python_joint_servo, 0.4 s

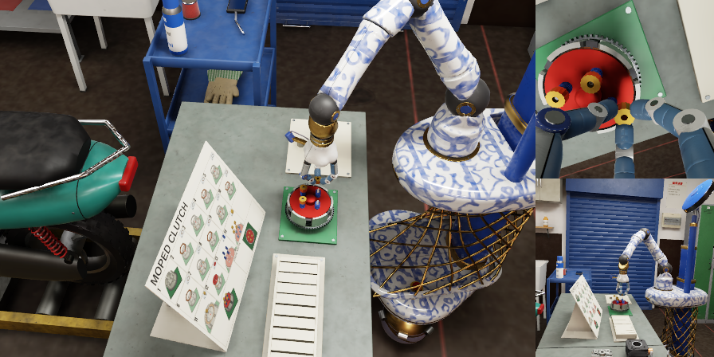R joints 26 31 46 113 -29 49 -166, 470 75 121, 0 -1 -100, -93 -37 1, 14, tips 0 -16 146, 13 7 146, -13 7 146. Torso joints 506. Base. Camera 735 972 1212, -9 -64 -76, -99 15 -1
arm.servo_j([0.458, 0.538, 0.799, 1.966, -0.514, 0.855, -2.894])
arm.gripper.move(0.014)
arm.move_thumb(0.000, -0.016, 0.146)
arm.move_index(0.013, 0.007, 0.146)
arm.move_middle(-0.013, 0.007, 0.146)
torso.move(0.506)
base.move(0.000, 0.000, 0.000)

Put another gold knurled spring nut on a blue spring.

arm.servo_j([0.523, 0.630, 0.965, 1.949, -0.655, 0.913, -2.983])
arm.gripper.move(0.000)
arm.move_thumb(0.000, -0.007, 0.142)
arm.move_index(0.000, 0.000, 0.139)
arm.move_middle(0.000, 0.000, 0.139)
torso.move(0.507)
